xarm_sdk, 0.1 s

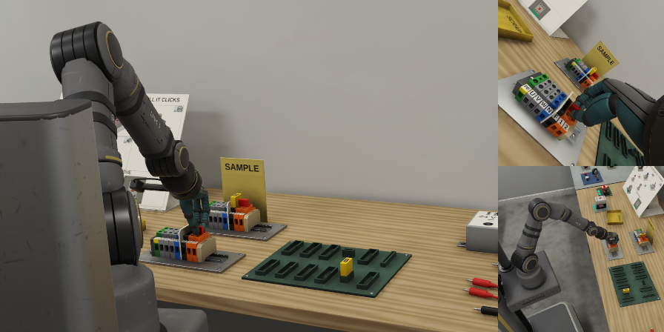R 569 39 70, 12 2 -99, 98 -17 12, 2, tips 13 32 104, 19 48 105, 6 47 105. Base. Camera -842 -444 555, 94 25 -24, 24 -97 -7
arm.set_servo_cartesian([569.4, 39.5, 69.7, 173.2, -2.6, 80.3])
arm.set_gripper_position(24)
arm.move_thumb(12.8, 32.4, 103.6)
arm.move_index(19.4, 47.7, 104.9)
arm.move_middle(5.9, 46.9, 105.2)
base.move(0.0, 0.0, 0.0)

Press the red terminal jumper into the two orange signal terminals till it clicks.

arm.set_servo_cartesian([569.0, 40.1, 69.4, 173.5, -2.4, 80.3])
arm.set_gripper_position(0)
arm.move_thumb(12.8, 31.4, 103.6)
arm.move_index(19.4, 48.7, 104.9)
arm.move_middle(5.9, 47.9, 105.2)
base.move(0.0, 0.1, 0.0)
